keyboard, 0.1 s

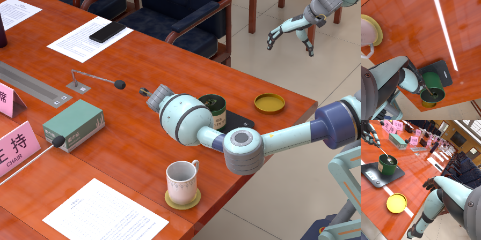R 309 1076 1661, 1 100 0, -92 1 40, 96, tips 15 -21 117, 21 115 119, 4 116 120, -13 115 117. L -19 1158 1453, 51 31 80, 4 -94 33, 0, tips 16 -41 123, 17 -52 125, 7 -45 63, -10 -44 56. Camera 2041, -3 63 78, 100 5 0

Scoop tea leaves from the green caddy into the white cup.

L> a4 r5 s3 i3 e2 l2
